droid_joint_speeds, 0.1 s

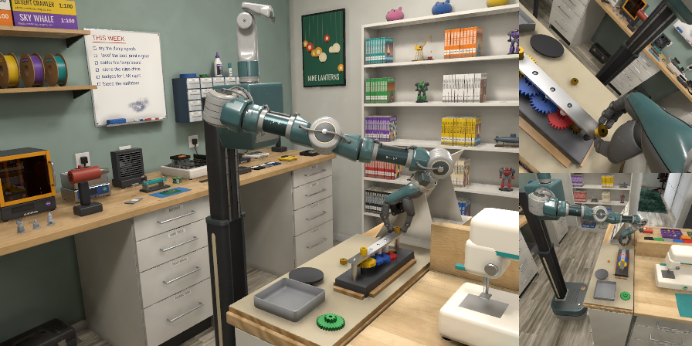R joints 71 -16 -29 9 33 -115 -163, 564 19 115, -1 0 -100, -100 -9 1, 23, tips 16 28 124, 23 66 126, 6 67 125, -10 43 56, -22 42 50. Torso joints 838. Base. Camera 989 -1193 550, -59 78 -20, 80 60 -5

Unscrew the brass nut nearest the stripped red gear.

[-0.07, 0.03, 0.01, 0.16, -0.01, -0.08, 0.04, 0.66, 0.000, 0.000, 0.000, 0.000, 0.000, 0.000, 0.000, 0.000, 0.000, 0.000, -0.006, 0.017, 0.005, -0.011, 0.021, -0.004, 0.000, 0.000, 0.00]
